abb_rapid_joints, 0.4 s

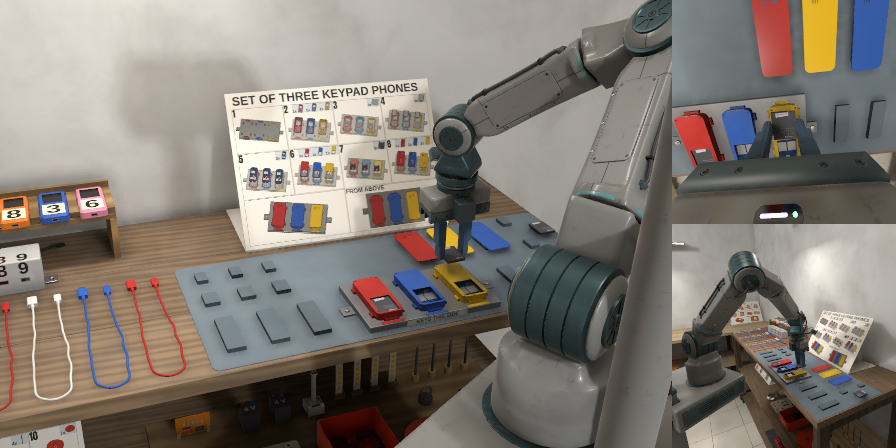R joints -90 -46 -113 121 -61 53 41, 391 -284 67, 2 -7 -100, -48 -87 5, 33. Torso joints 531. Base. Camera -242 778 716, 58 -68 -44, -76 -65 2
MoveAbsJ [-89.7,-45.8,-113.4,120.7,-60.5,52.8,40.7], vmax, fine, tool0;
g_MoveTo 33.3;
Set_torso [530.8];
Set_base [0.0,0.0,0.0];

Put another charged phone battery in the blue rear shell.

MoveAbsJ [-93.3,-40.5,-112.3,132.4,-63.0,46.5,54.1], vmax, fine, tool0;
g_MoveTo 31.4;
Set_base [0.1,0.0,0.0];
